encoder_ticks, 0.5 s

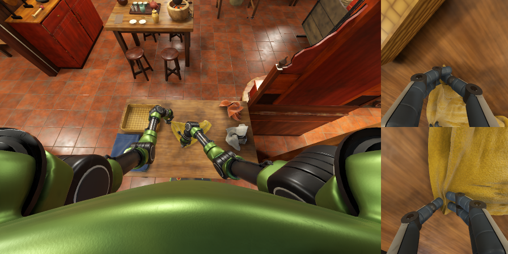R joints -31 11 57 37 -83 63, 387 34 820, 2 -1 -100, 74 -67 2, 5, tips 0 -11 146, 12 11 148, -12 12 148. L joints 1 16 54 41 -50 108, 579 174 848, 0 -1 -100, 64 -76 0, 0, tips 0 -1 143, 12 5 143, -12 -6 147. Torso joints 828. Base. Head 0 66. Camera 93 0 1811, 41 0 -91, 0 -100 0
1699,2171,2698,2471,1108,2765,5,0,-11,146,12,11,148,-12,12,148,2061,2233,2666,2512,1474,3277,0,0,-1,143,12,5,143,-12,-6,147,828,0,0,2048,2048,2797

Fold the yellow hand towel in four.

1695,2162,2723,2459,1100,2783,0,0,23,123,12,-18,131,-12,-18,132,2058,2228,2686,2503,1464,3292,1,0,-28,123,12,22,132,-12,24,130,828,0,0,2048,2049,2797
